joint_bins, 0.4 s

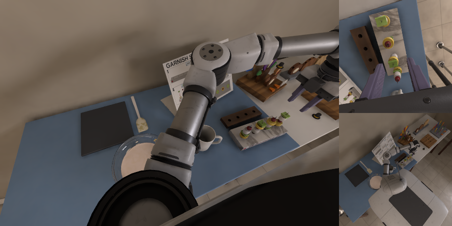R joints 38 105 85 76 77 99 -23, 373 -576 238, 1 0 -100, -100 4 -1, 40. Torso joints 681. Base. Head -22 52. Camera 240 -28 605, 57 -23 -79, -38 -93 0

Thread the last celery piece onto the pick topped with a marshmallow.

122 132 123 138 123 131 123 93 128 128 128 128 128 128
